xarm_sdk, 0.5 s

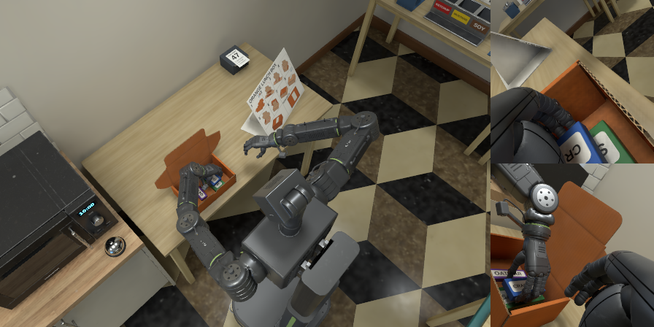R 434 -263 981, 20 32 -92, 81 48 34, 40, tips 12 13 105, 18 66 105, 3 66 105, -10 66 102, -23 67 92. L 530 -113 836, -6 0 -100, 7 100 0, 46, tips 13 -9 104, 17 -68 105, 2 -68 105, -11 -68 102, -23 -74 92. Base. Camera -134 371 2437, 34 -35 -87, -74 -67 -2
right.set_servo_cartesian([433.5, -263.1, 981.1, 159.7, -9.5, 124.4])
right.set_gripper_position(426)
right.move_thumb(12.4, 12.7, 104.9)
right.move_index(18.1, 65.5, 105.3)
right.move_middle(3.3, 65.9, 105.4)
right.move_ring(-10.0, 66.4, 102.4)
right.move_little(-22.8, 67.4, 91.7)
left.set_servo_cartesian([530.3, -113.0, 836.2, -179.8, -3.3, 175.8])
left.set_gripper_position(487)
left.move_thumb(13.5, -9.4, 104.4)
left.move_index(17.4, -68.2, 105.3)
left.move_middle(2.4, -68.3, 105.3)
left.move_ring(-10.7, -67.6, 102.1)
left.move_little(-23.0, -74.1, 92.0)
base.move(0.0, 0.0, 0.0)

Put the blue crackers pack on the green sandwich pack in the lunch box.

right.set_servo_cartesian([433.3, -262.8, 981.2, 159.7, -9.5, 124.4])
right.set_gripper_position(428)
right.move_thumb(12.2, 12.5, 104.9)
right.move_ring(-10.0, 66.6, 102.4)
right.move_little(-22.7, 67.5, 91.6)
left.set_servo_cartesian([529.5, -113.1, 822.4, -179.9, -3.1, 175.9])
left.set_gripper_position(545)
left.move_thumb(13.5, -6.0, 104.4)
left.move_index(17.4, -71.3, 105.4)
left.move_middle(2.4, -71.5, 105.4)
left.move_ring(-10.7, -71.3, 102.1)
left.move_little(-23.1, -76.3, 91.3)
base.move(0.1, 0.0, 0.0)
